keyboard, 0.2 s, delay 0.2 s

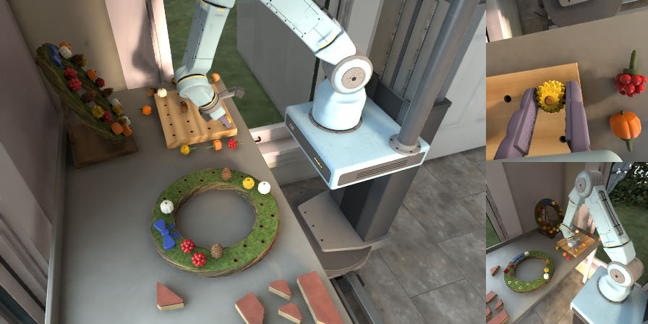R -47 679 881, 47 87 17, 34 0 -94, 29. Base. Camera 724, 0 69 72, 100 0 0

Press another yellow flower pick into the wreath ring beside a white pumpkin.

> r4 x29
